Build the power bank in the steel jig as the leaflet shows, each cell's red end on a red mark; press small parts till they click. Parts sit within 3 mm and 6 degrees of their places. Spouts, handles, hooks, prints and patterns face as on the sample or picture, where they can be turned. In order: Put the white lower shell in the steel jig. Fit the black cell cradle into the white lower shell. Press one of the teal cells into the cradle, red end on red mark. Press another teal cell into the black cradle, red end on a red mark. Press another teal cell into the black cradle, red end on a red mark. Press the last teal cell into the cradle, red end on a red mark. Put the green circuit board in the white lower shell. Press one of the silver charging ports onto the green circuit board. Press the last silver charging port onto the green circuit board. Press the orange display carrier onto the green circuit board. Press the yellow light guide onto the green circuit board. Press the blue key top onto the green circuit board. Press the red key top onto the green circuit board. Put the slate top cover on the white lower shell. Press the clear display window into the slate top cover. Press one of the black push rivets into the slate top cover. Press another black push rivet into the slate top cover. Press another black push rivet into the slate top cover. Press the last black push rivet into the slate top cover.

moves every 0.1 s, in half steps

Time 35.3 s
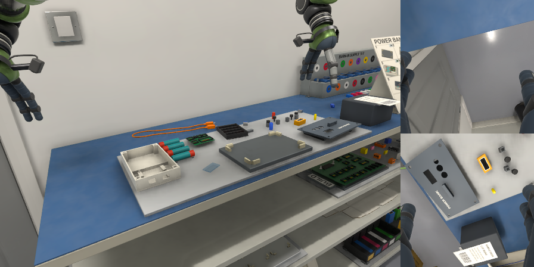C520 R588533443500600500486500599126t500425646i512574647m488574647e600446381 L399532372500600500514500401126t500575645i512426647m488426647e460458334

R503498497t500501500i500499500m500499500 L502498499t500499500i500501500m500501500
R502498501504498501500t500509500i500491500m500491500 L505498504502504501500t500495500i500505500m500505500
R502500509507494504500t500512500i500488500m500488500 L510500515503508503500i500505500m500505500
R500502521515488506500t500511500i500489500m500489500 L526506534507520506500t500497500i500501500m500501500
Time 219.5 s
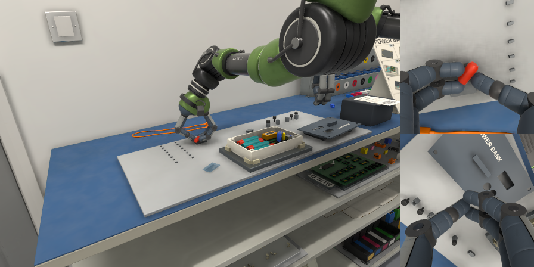C520 R588549439500600500497500400000t500494645i512504646m488503646e661503377 L490570425500600500401500485007t500513629i512488630m488490631e545501350

L500498500t500508500i500491500m500490500
Lt500506500i500493500
Li500496500
hold
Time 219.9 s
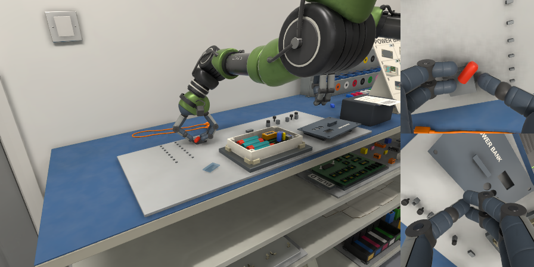C520 R588549439500600500497500400000t500494645i512504646m488503646e661503377 L490570425500600500401500485022t500520629i512481631m488481631e545501350

Lm500500499
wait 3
L501496498
L501486498
L501472498
L501450498
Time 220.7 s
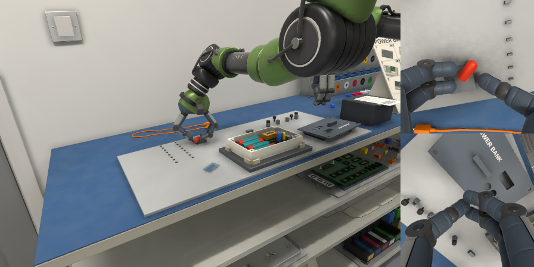C520 R588549439500600500497500400000t500494645i512504646m488503646e661503377 L490568425500600500401500485022t500520629i512481631m488481630e545501350

L502432497
L502426497
L502434497
L502456497
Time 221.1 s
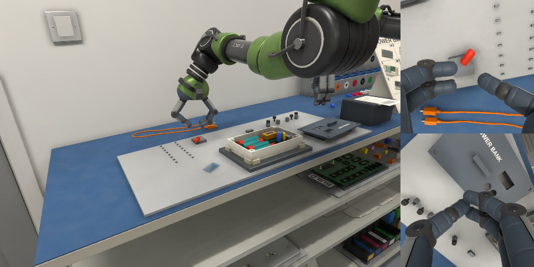C520 R588549439500600500497500400000t500494645i512504646m488503646e661503377 L490558425499600501401500485022t500520629i512481631m488481630e545501349

hold
hold
hold
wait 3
Lt500506506i500495506m500495506
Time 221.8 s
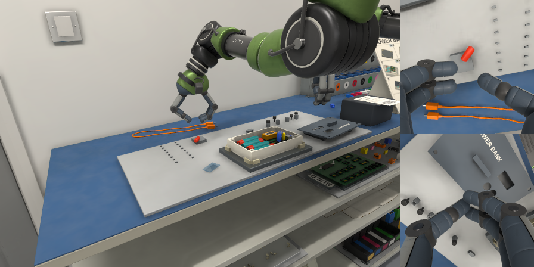C520 R588549439500600500497500400000t500494645i512504646m488503646e661503377 L490555425500600500401500485022t500520629i512481631m488481630e545501349

Lt500522515i500479515m500479515
Lt500541517i500459517m500459517
Lt500546510i500454510m500454510
Li500469502m500469502
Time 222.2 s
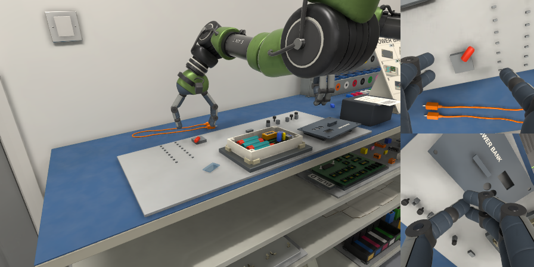C520 R588549439500600500497500400000t500494645i512504646m488503646e661503377 L490555425500600500401500485081t500550647i512452648m488452648e545501349

Lt500517498i500482498m500482498
Li500493498
hold
hold
hold
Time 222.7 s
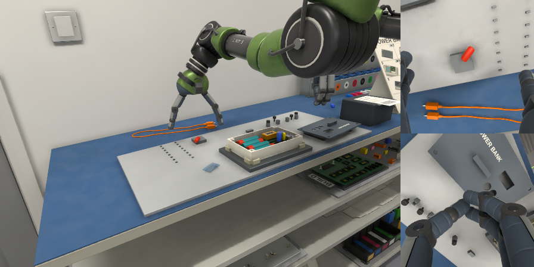C520 R588549439500600500497500400000t500494645i512504646m488503646e661503377 L490555425500600500401500485126t500575646i512426647m488426647e545501349

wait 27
Lt500499500i500501500m500501500
L501498498501498498500t500491500i500509500m500509500
L500498497503496500500t500489500i500512500m500512500
L500498497504490498500t500489500i500511500m500511500
L500498497507484497500t500490499i500511499m500510499
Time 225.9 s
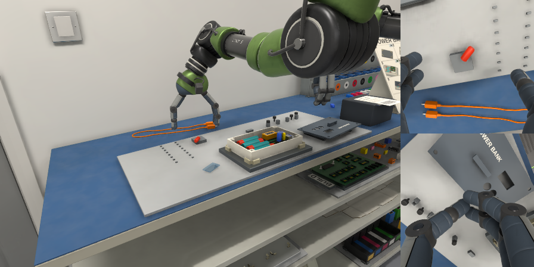C520 R588549439500600500497500400000t500494645i512504646m488503646e661503377 L490555425500600502402501482107t500563646i512439647m488439647e545502349

L502498497510476497500t500490500i500511500m500511500
L502498497512470496500t500490500i500511500m500511500
L501498496513464495500t500489500i500512500m500512500
L499500494515460493500t500489500i500512500m500511500
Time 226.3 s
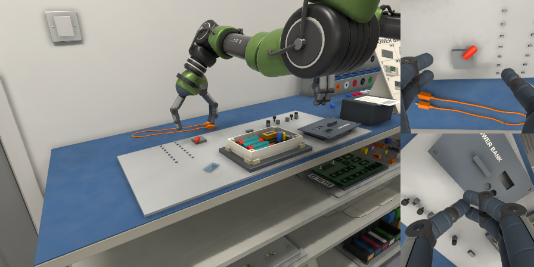C520 R588549439500600500497500400000t500494645i512504646m488503646e661503377 L490555425502600509406505466080t500550646i512453647m488452647e545502349

L499500494516456491500t500489500i500512500m500511500
L502500494517456490500t500489500i500512500m500512500
L502498494515456489500t500489500i500512500m500512500
L502498494515456486500t500488500i500512500m500512500
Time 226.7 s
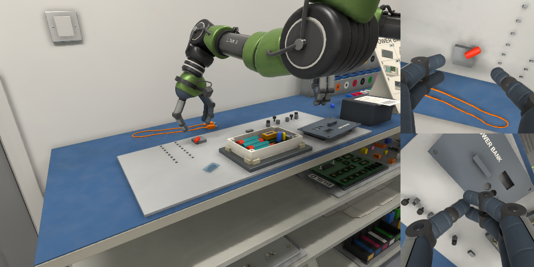C520 R588549439500600500497500400000t500494645i512504646m488503646e661503377 L490555424504598518418514444053t500537646i512467647m488466647e545502348

L499498494515456486500t500488500i500512500m500512500
L501498496515456486500t500487500i500512500m500512500
L501498496516456484500t500487500i500511500m500513500
L502500494514456483500t500496499i500503499m500503499
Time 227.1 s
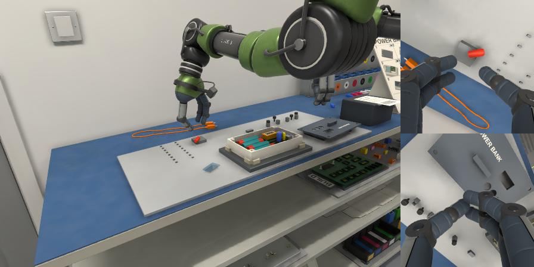C520 R588549439500600500497500400000t500494645i512504646m488503646e661503377 L490555424506596527434524429027t500523646i512479647m488478647e544502348

L500500493515458481500t500493498i500506499m500505499
L500500493514458480500t500498500i500501500m500501500
L499498494514458480500t500495499i500504499m500504499
L501498496512458479500t500495499i500503499m500504499
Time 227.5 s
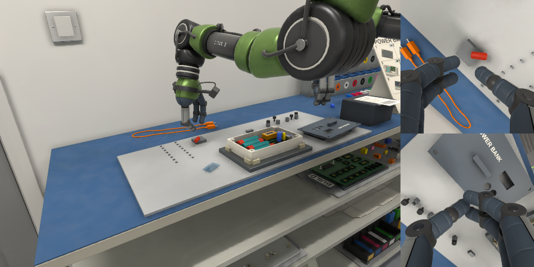C520 R588549439500600500497500400000t500494645i512504646m488503646e661503377 L490555423509592538459538417017t500517645i512483646m488483646e543502347

L501500496513460478500t500499500i500501500m500501500
L502500494513460478500t500498500i500502500m500502500
L502500494513460475500t500501501i500499501m500499501
L502500494513460475500t500502501m500500501
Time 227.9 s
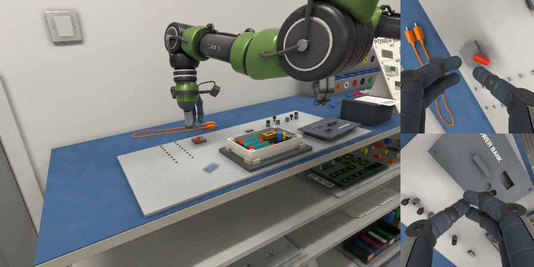C520 R588549439500600500497500400000t500494645i512504646m488503646e661503377 L490555423511588547484548414015t500516645i512484646m488484646e542502346

L501504496512462472500
L501510496512462472500
L501516496512462472500
L502520494512462472500
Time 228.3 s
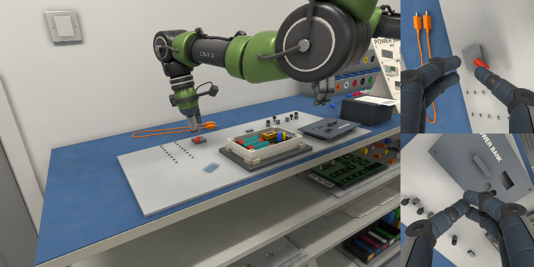C520 R588549439500600500497500400000t500494645i512504646m488503646e661503377 L490557422513582555511554417017t500518646i512484646m488484647e541502345

L502520494512464469500
L502516494512464469500
L501510496510466468500
L501504496510466468500
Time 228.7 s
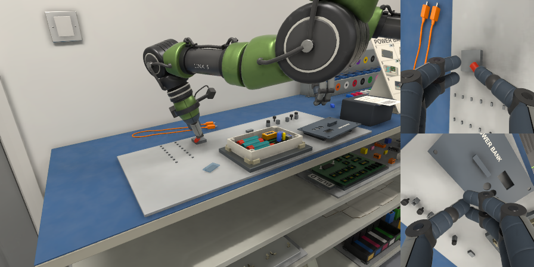C520 R588549439500600500497500400000t500494645i512504646m488503646e661503377 L490559422515577562534555424017t500518646i512484646m488484647e541502343

L499502494511466466500
L501500496511468466500
L502500494510470468500
L501500496509474470500
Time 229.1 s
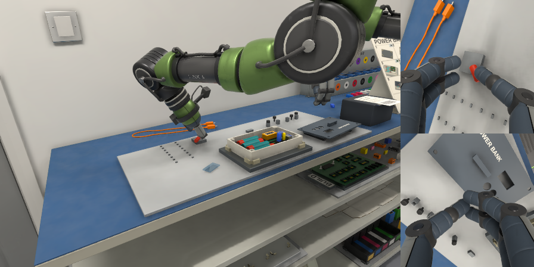C520 R588549439500600500497500400000t500494645i512504646m488503646e661503377 L490560422516570570557551436017t500518646i512484646m488484647e540502342

L501500496507480476500
L501500496505484479500
L502498497503488485500
L502498497502492490500
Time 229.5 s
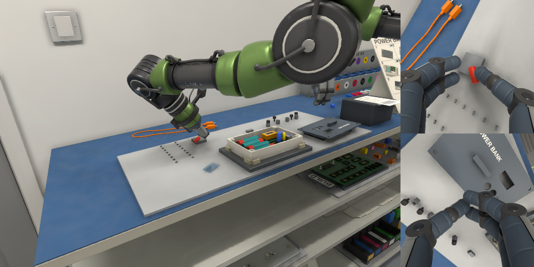C520 R588549439500600500497500400000t500494645i512504646m488503646e661503377 L490560421518565574571544444017t500518646i512484646m488484647e539502342

hold
hold
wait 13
L503506500
L503516500
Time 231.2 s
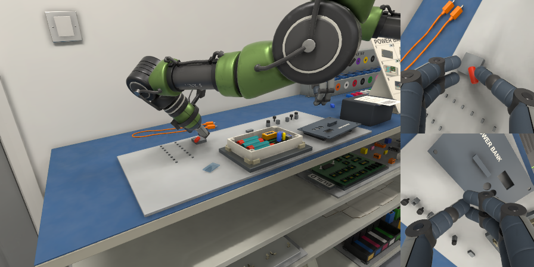C520 R588549439500600500497500400000t500494645i512504646m488503646e661503377 L490560421518564574572543445017t500518646i512484646m488484647e539502342

L503524500500498500500
L503530500
L503530500
L503526500
